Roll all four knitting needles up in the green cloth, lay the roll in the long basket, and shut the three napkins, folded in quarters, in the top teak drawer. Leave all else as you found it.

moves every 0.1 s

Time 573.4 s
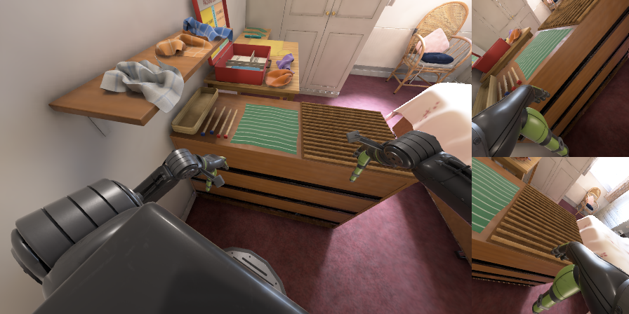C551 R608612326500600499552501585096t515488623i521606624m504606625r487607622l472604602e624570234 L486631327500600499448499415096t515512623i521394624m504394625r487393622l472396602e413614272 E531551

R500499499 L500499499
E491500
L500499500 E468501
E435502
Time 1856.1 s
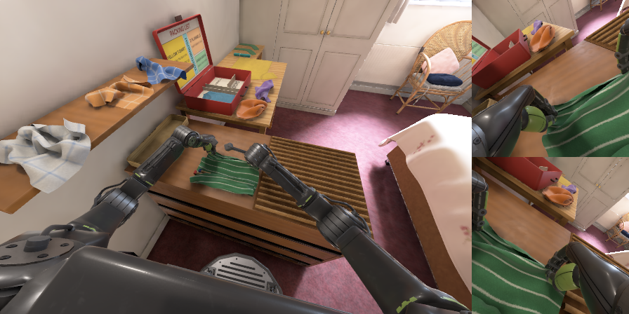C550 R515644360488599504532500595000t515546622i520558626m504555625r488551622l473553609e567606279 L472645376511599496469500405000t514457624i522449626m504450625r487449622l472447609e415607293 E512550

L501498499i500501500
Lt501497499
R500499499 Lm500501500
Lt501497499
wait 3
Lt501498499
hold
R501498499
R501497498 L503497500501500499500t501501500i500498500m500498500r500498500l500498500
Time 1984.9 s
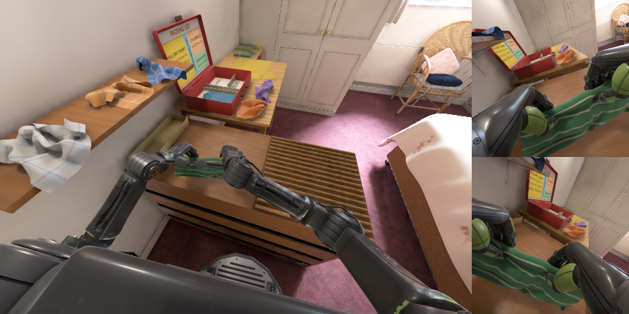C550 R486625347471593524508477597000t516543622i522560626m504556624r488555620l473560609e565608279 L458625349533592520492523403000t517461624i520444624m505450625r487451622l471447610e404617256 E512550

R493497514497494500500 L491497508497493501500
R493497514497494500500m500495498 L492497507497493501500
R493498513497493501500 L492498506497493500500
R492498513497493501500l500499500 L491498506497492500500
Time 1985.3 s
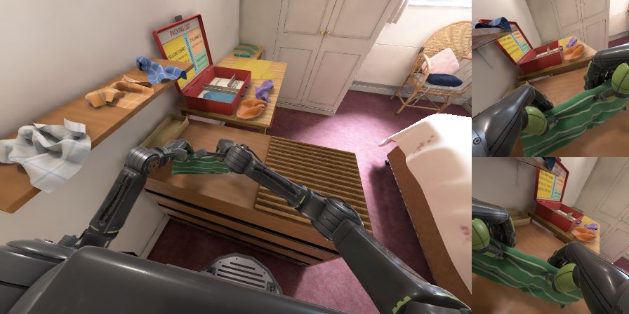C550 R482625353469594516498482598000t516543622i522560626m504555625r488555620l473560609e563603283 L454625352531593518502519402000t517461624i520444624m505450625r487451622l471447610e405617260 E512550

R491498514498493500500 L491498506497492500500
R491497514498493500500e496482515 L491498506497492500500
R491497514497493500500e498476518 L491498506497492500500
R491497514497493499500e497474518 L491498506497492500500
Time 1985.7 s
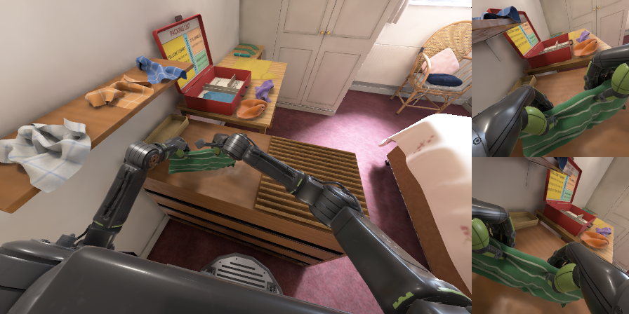C550 R477624359468594509487487598000t516543622i522560626m504555625r488555620l473561609e561596289 L450624356530594517513514402000t517460624i520444624m505450625r487451622l471447610e407618263 E512550

R491498513497493499500e495474516 L492498506497492500500
R492498512498494500500m500495498e494476514 L492498505497492500500
R493497512498494500500e492477512 L493498505497493500500
R494498510498494499500e490480510 L493499504498494500500
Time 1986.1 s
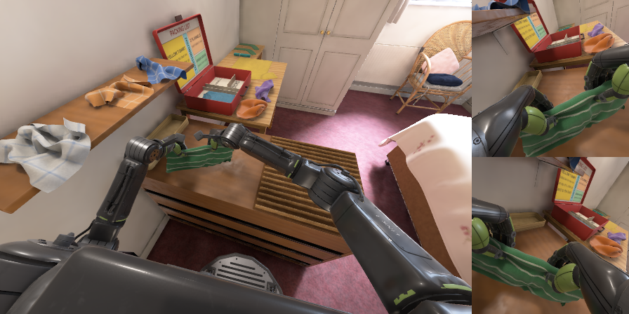C550 R474624364468595502478490597000t515543622i522560626m504555625r488555620l473561609e558585295 L447624358529594516522510403000t517460624i520444624m505450625r487451622l471447610e408618266 E512550

R494498509498495499500l499499500e489484507 L494499504498494500500
R496498507499496500500e490488506 L495499503498495500500
R497497506499497500500i499485495e493490503 L496498502499496500500
Re495494502
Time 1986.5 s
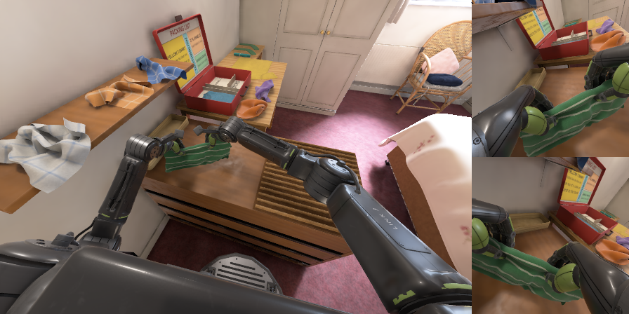C550 R471624367469595497471493596000t516543622i522560626m503555625r488555620l473561609e554579298 L445624359528595516529507404000t517461624i520444624m505450625r487451622l472447610e409618268 E512550

hold
Rt502519492m501495497
hold
hold
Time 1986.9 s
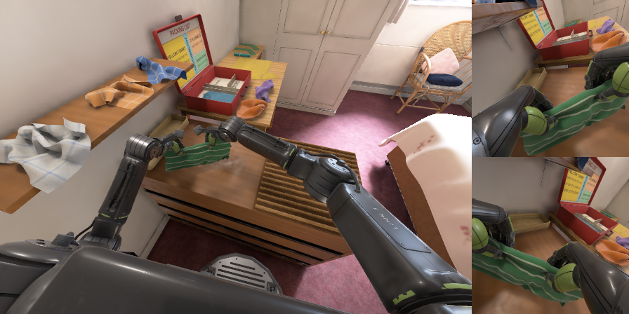C550 R471624368469595497471493595000t516543622i522560626m504555624r488555620l473561609e554579298 L444624360528595516529508405000t517461624i520444624m505450625r487451622l471447610e409618268 E512550

hold
R502499499 L501499499
R503499499 L503499499 B500501501
R505498498500501500500i498484494 L505499499500500501500 B501501503
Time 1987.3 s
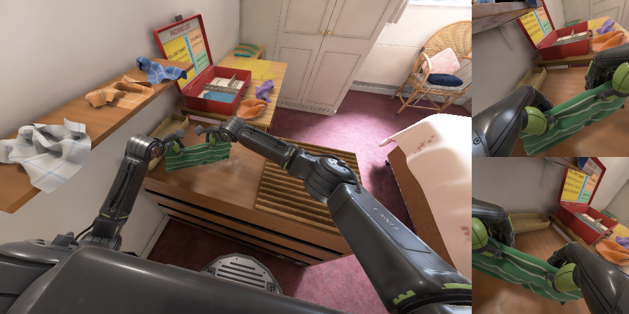C550 R471624368469595497471493596000t516543622i522560626m504555624r488555620l473561609e554579298 L445624360528595516529508405000t517460624i520444624m505450625r487451622l471447610e410618268 E512550

R507498498 L506498499 B502502505
R509498498500502500500 L508499499499501500500 B502503506
R511498497 L510499499499501500500 B502504507
R513498496500502500500 L512499499500501501500 B503504509
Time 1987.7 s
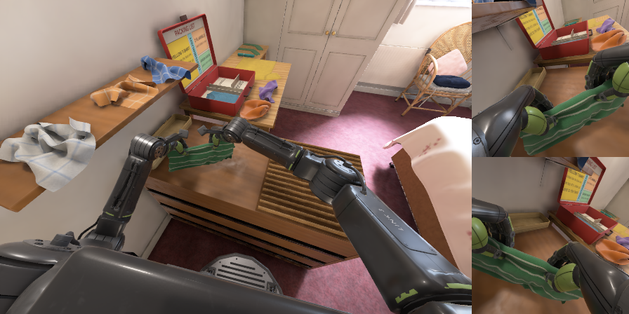C550 R474624368469595498473493596000t516543622i522560626m504555624r488555620l473561609e557580298 L447624360528595515528507404000t517460624i520444624m505450625r487451622l471447610e410618270 E512550

R516498496500502500500 L515498499501501501500 B503505511
R518498496500503501500 L517499499500502500500 B504505512
R519498495500503501500t502517493i499486495m500495498 L518499498500502500500 B504506513
R520499494500503500500 L519499498500502500500 B504507515
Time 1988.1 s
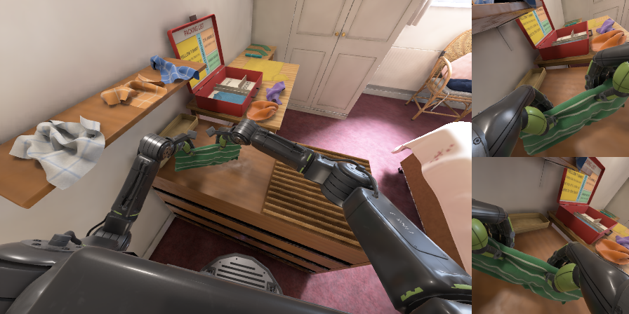C551 R482625363468595499476493597000t516543623i522560626m504555625r488555620l473561609e566583294 L455625356529595515524508403000t517460624i520444624m505450625r487451622l471447610e414620268 E512550

R522499494500503500500t502516493e521500496 L521499497500503500500 B505508516
R523498493500503500500 L522499497500503500500 B505508517
R526498493500504500500t502517493 L525499497500503501500 B506508518
R527499492500504500500t502518492i498485495m501495498 L526499496500503501500 B506509519
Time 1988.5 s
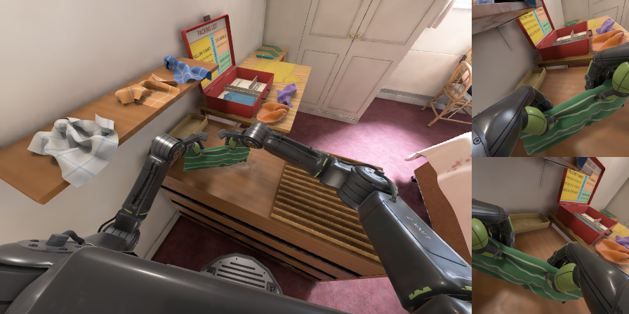C550 R492625360468595501481493598000t516543623i522560626m504555625r488555620l473561609e575583291 L464624355529595513519508402000t517460624i520444624m505450625r487451622l471447610e419621270 E512550

R528499491500504500500 L527499496500503500500 B506509520
R528498490500504500500 L527499496500503500500 B506510522
R529498489500504500500t502520491i499484494m500494497 L528498494500504500500 B507510522
R530499489500504500500t502516493i500486495m500495498e526499488 L529499494500504500500 B507510522
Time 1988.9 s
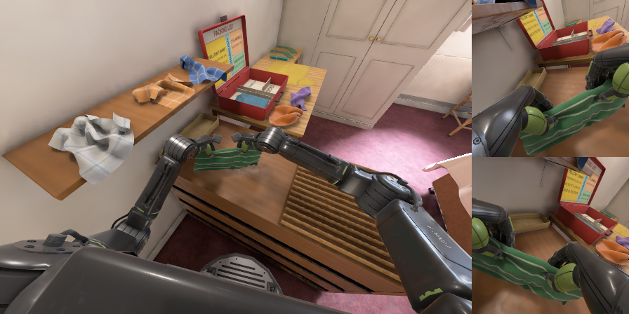C549 R504624361469595503487493599000t516543623i521559626m504555625r488555620l473561609e586584292 L476624357530595511514508401000t517460624i520444624m505450625r487451622l471447610e425621277 E512550

R531499488500505500500t502518492i500485494 L530499494500504501500 B507511523
R531498487500505500500t502517493i499486495 L530499493500504501500 B507511524
R530498487499505500500 L530500491500504500500 B507511524
R531498486499504500500 L530499491500504500500 B507511524
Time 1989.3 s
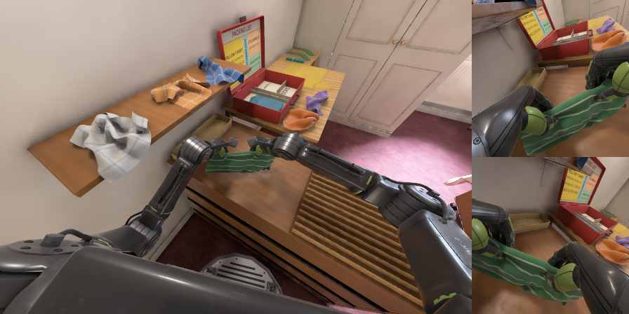C550 R518623356469595505495493600000t516542623i520559626m504555625r488555620l473561609e597583284 L490623355531595509506508400000t517460624i520445624m505450625r487451622l471447610e432622280 E512550

R531499485500505500500t502519491i500485494m500494497 L531499491500504500500 B507511524
R531499485500505500500t502520491i500484494l500499500e525497480 L531499491500504501500 B508512525
R530499484500505500500t502518492i500486495e524495480 L531499490500504501500 B508512525
R529498484500505500500t501514494i499488496m500496498 L529499490500504500500 B507511524
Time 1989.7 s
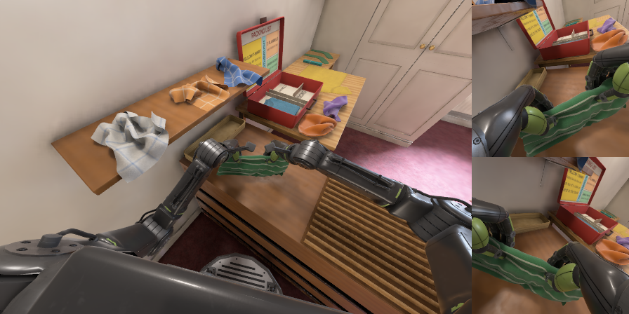C551 R530625346470595507502493600000t516542623i522559626m504554625r488556621l473560609e607584272 L503625347531595507499508400000t517461624i520445624m505450625r487451622l471447610e439624277 E512550

R529499483500504500500t501508497i499491497m500498499r500501500 L529500489499504500500 B507511524
R529498482500504500500 L529499488500504500500 B507511524
R527499483499505500500t501507497 L528499488500504500500 B507511523
R526499483499505500500 L526499488500504500500 B507511523
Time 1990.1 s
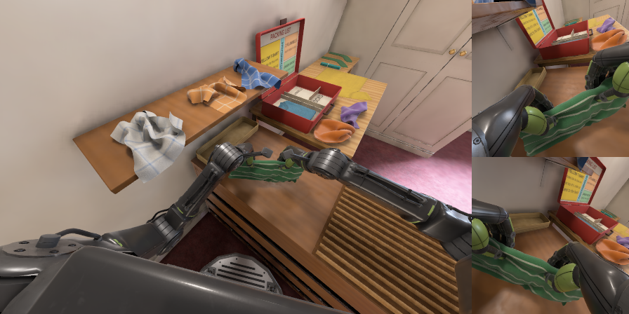C550 R538625343470595510510493599000t516542623i521560626m504555625r487557621l473560609e610583264 L510625345532595504491507401000t517461624i520445624m505450625r487451622l471447610e441624281 E512550

R525499483500504500500 L525499489500504500500 B507510522
R524499483500504500500 L524499488500503500500 B506510521
R523499483500504500500 L524499488500503500500 B506509520
R521498483500504500500 L522498488500503500500e512498502 B506509520
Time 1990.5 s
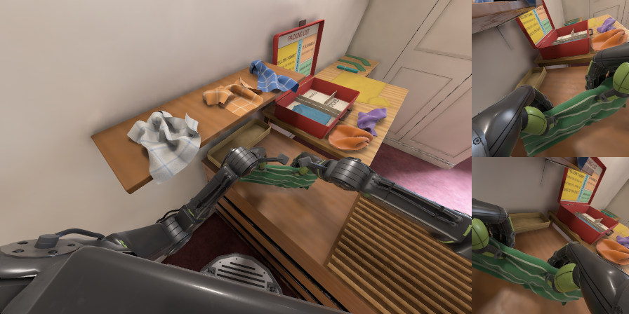C550 R556624335471595512517493598001t516541623i521559626m504554625r487557621l473560609e622580253 L528624340532595502484507402000t517461624i520445624m505450625r487451622l471447610e454623281 E512550

R519498485500503500500 L520499489500503500500 B506508519
R518499486500503500500 L519499490500503500500 B505508518
R517499486500503500500 L518499490500502500500 B505508516
R515499486500503500500 L516499490500502500500 B505507515
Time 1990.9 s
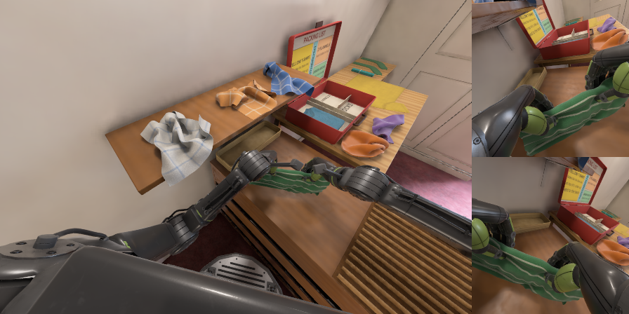C550 R563624330471595513521493598000t516541623i521559626m504554625r487557621l473560609e627577245 L536624335532595500480507402000t517461624i520445624m505450625r487451622l471447610e458622281 E512550

R513499487500503500500t500507498r500501500 L514499490500502500500 B504506514
R512498488500502500500 L513499492500502500500 B504506513
R511498489500502500500 L512499492 B503505511
R509499491500502500500t501508497 L509499493500501500500 B503504509
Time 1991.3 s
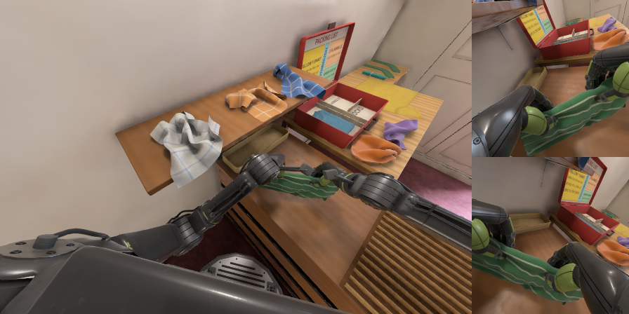C549 R569625325472595514526493596001t515541623i521559626m504554625r487558621l473560609e628574237 L542625332532595499475507403000t517461624i520445624m505450625r487451622l471447610e461622282 E512550

R507499492t501509497 L507499494500501500500 B503504508
R506499493500501500500t501511496i499490497m500497499 L506499495 B502504507
R504499495t501507497i500492497m500498499 L504499497500500500500 B501502505
R502498496500501500500t501508497i500491497 L502499497 B501501503
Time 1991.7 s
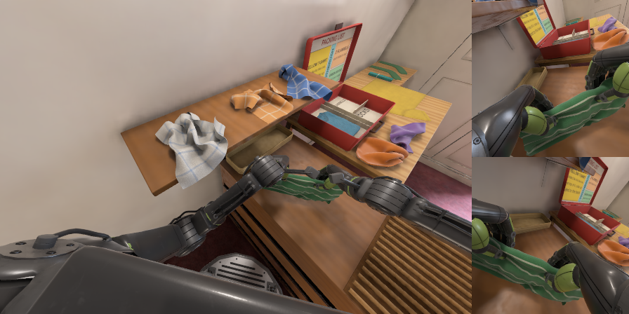C550 R569622321472595515527493596001t516541623i521559626m504555625r487558621l473560609e627569233 L542621329532595498473507404000t517461624i520445624m505450625r487451622l471447610e461619280 E512550

R502498497 L502499498 B501501502
Rt500505499i499493498r500501501
Rt500504499i499494498m501499499
R498498499m501499500
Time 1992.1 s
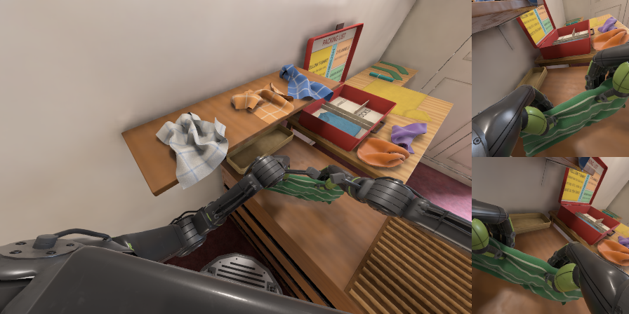C550 R570622321472595515528493596001t515541623i521559626m504555625r487559622l473560609e626569232 L543622329532595498473507404000t517461624i520445624m505450625r487451622l471447610e461619280 E512550

Ri500493498r500499500
Rt500506498m500498499
Rt501507498i500492498
Rt500496501i500498499m500497500r500496500l499497500
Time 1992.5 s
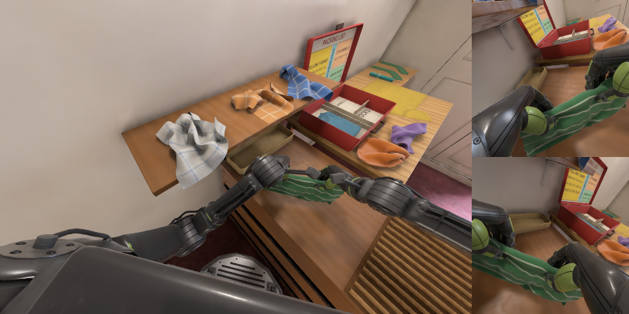C550 R570622321472595515528493596001t515541623i521560626m504555625r487558622l473560609e626569232 L543622329532595498473507404000t517461624i520445624m505450625r487451622l471447610e461619280 E512550

Rm500496500r500495500l500495500
Rm500495500r500495500l500495500
Ri500499500m500495500r500494500l500494500
Rm500494500r500494500l500494500
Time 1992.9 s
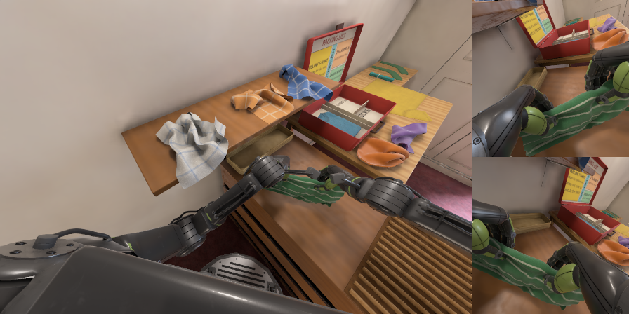C550 R570622321472595515528493596004t515537624i521559625m504551626r487552622l472555610e626569232 L543622329532595498472507404000t517461624i520445624m505450625r487451622l471446610e461619280 E512550

R499498499t500507498i499496499m500498498r500497500l501496499 L499498499
Rt501518494i499491497m500496497r500498499l501497499e501503499 Le503503502
Re501506499 L499498500e506507504
Rt501514496i500494498m500496498e502509499 L499498500500499500500e508511506
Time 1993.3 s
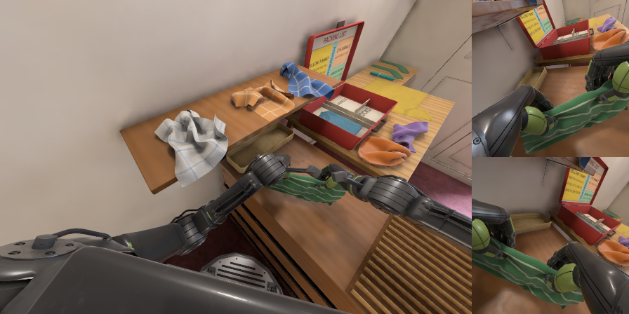C550 R570626322472595514526493596001t515538624i521557625m504550625r487550622l472553610e627574234 L543626330532595498473507404000t517461624i520445624m505450625r487451622l471446610e462625282 E512550

Rt501512496i500495498m501497498e502510500 Le509511506
Rt501510497i500496499m501497499e501511500 Le509511506
Re501510500 Le508510506
R500499499e501508500 L499499499e507508504
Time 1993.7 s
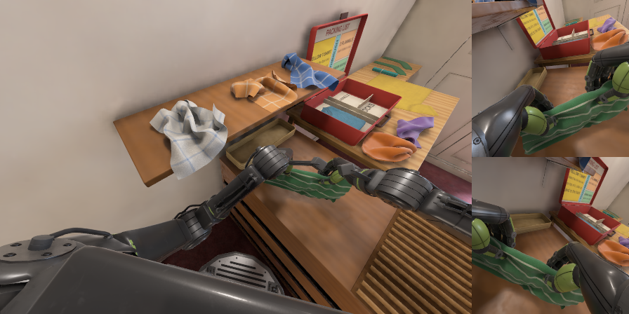C549 R572615324472595514525493597001t515537624i521557625m504550626r487550622l473553610e632567237 L546614331532595499474507404000t517461624i520445624m505450625r487451622l471446610e468618285 E512550

Rt501508498r501498499e501505499 L499500499e505505502
Rt501510497 L499499500
Rt501511496i499495498m500497498
R499499500t501512496
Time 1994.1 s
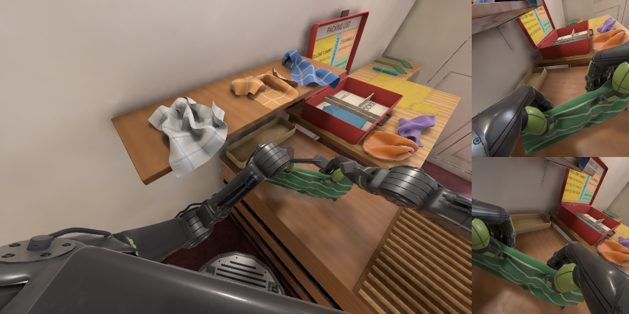C550 R573613322472595515527493596001t515537624i521557625m504550626r487550622l473553610e631567233 L546613329532595498473507404000t517461624i520445624m505450625r487451622l471446610e469618285 E512550

Rt501511497
hold
Rt501512496
Rt501513495m500496498
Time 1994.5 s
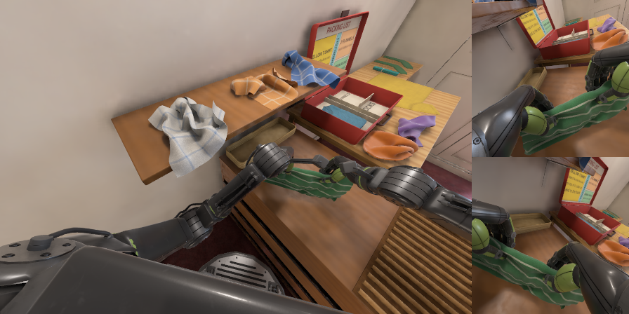C550 R573613322472595514527493596001t515537625i520557625m504550625r488550622l473553610e631568234 L546613329532595498473507404000t517461624i520445624m505450625r487451622l471446610e469618285 E512550

Rt501514495i500494498
hold
hold
Rt501515495
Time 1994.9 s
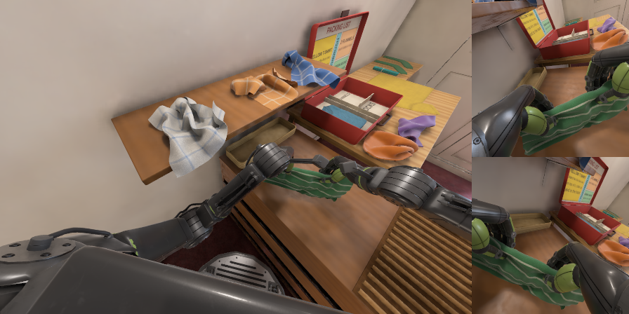C550 R573613322472595514527493596001t515538624i521556625m504550625r488550622l473553610e631568234 L546613329532595498473507404000t517461624i520445624m505450625r487451622l471446610e469618285 E512550

Rt501512497i500496499
Rt501510497m500497499
hold
Rt501512496i500495498
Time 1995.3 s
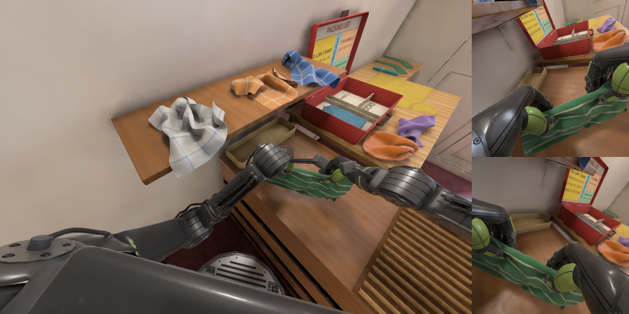C550 R573613322472595514527493596001t515537625i521557625m504550626r487550622l473553610e631568234 L546613329532595498473507404000t517461624i520445624m505450625r487451622l471446610e469618285 E512550

Rt501514496m501496498
Rt501515495i500494498
Rt501516495
Rt501517494i499493498
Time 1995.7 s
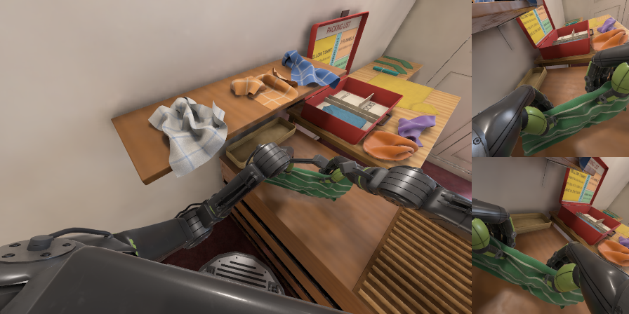C550 R573613322472595514526493596001t515537625i521557625m504550626r487550622l474553610e631568234 L546613329532595498473507404000t517461624i520445624m505450625r487451622l471446610e469618285 E512550

Rt501518493i499492497m500495497
Rt501519493r500498499
Rt502520493i500491497m500494497
Rt502520492
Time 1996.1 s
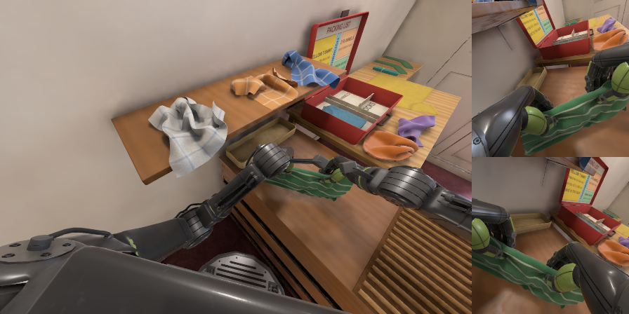C550 R573613322472595514526493596000t515538625i521556625m504550625r487550622l474554610e631568234 L546613329532595498473507404000t517461624i520445624m505450625r487451622l471446610e469618285 E512550

Rr501497499
Rt502521492i499490496
Rt502522491i499489496m501494497
hold
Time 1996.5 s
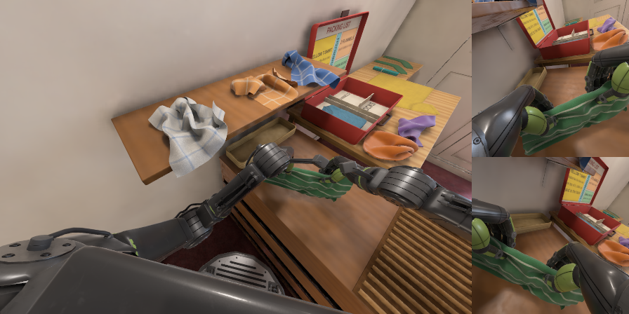C550 R573613322472595514526493596000t515538624i521556625m503550626r488549622l474554610e631568234 L546613329532595498473507404000t517461624i520445624m505450625r487451622l471446610e469618285 E512550

hold
Rt502523491
Rt502521492i499490496
hold
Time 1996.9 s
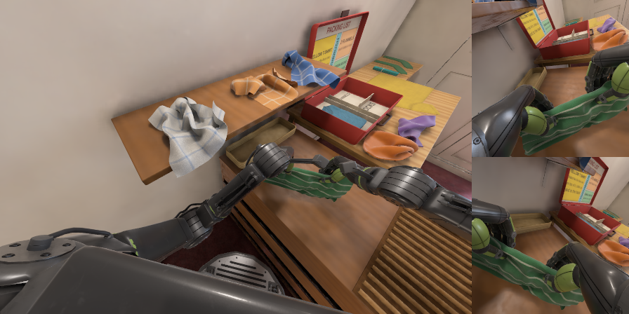C550 R573613322472595514526493596000t516538624i521556625m504550626r488549622l474554610e631568234 L546613329532595498473507404000t517461624i520445624m505450625r487451622l471446610e469618285 E512550

Rt502519493i499491497
hold
Rt501517494i500492497m501495498r500498499
Rt501518494
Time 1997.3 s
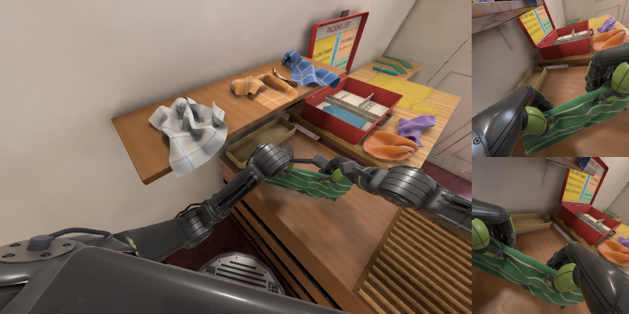C550 R573613322472595514526493596000t516538625i521556625m504550626r488549622l474554610e631568234 L546613329532595498473507404000t517461624i520445624m505450625r487451622l471446610e469618285 E512550

R499498500t501519493m501495497
R499497503502499500500t501518493 L498498502502497500500e497499503
R498496506504497499500t501519493 L497496504504495499500e494498506
R497495508505497499500t501516494i499493497 L496495504505495499500e493498507
